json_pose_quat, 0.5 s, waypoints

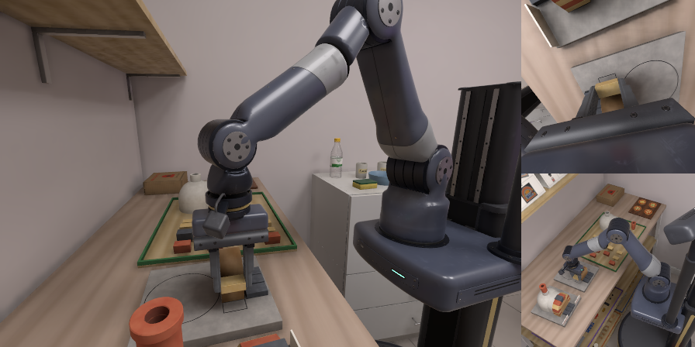R 538 104 74, 0 -1 -100, 100 -5 0, 39. Base. Camera 592 465 335, -27 -94 -22, -96 28 -1
{"arm": {"position": [0.538, 0.104, 0.074], "rotation": [0.003, 0.725, 0.689, -0.002], "gripper": 0.039}, "base": [0.000, 0.000, 0.000]}

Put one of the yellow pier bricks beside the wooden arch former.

{"arm": {"position": [0.536, 0.099, 0.039], "rotation": [0.007, 0.723, 0.691, -0.006], "gripper": 0.033}}
